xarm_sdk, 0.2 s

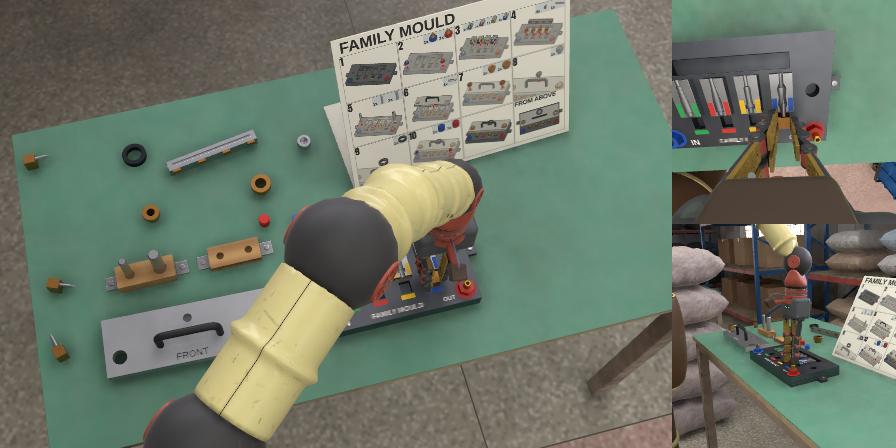R 237 -582 61, -8 3 -100, -36 -93 0, 17. Base. Camera -99 -149 1433, 33 -23 -91, -56 -83 1
arm.set_servo_cartesian([236.8, -582.1, 61.4, -179.7, 4.9, -20.8])
arm.set_gripper_position(111)
base.move(0.0, 0.0, 0.0)

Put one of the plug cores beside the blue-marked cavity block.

arm.set_servo_cartesian([236.9, -582.5, 60.6, -179.7, 5.0, -20.8])
arm.set_gripper_position(189)
